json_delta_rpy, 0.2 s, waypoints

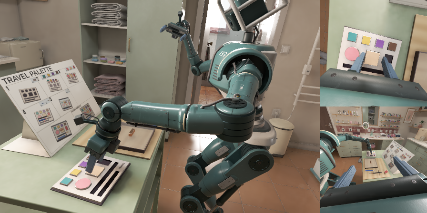R 391 -196 413, 15 96 -24, 95 -8 29, 110. L 475 499 42, 34 -2 -94, -5 -100 0, 49. Base. Camera 191 988 460, 18 -91 -37, -97 -22 8

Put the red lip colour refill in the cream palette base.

{"right": {"position": {"x": 0.0, "y": -0.3, "z": 0.1}}, "left": {"position": {"x": 9.6, "y": -28.0, "z": 22.0}, "rotation": {"roll": -0.1, "pitch": -0.1, "yaw": -0.5}}, "base": {"forward": -0.7, "left": 0.0, "turn_left": 0.0}}
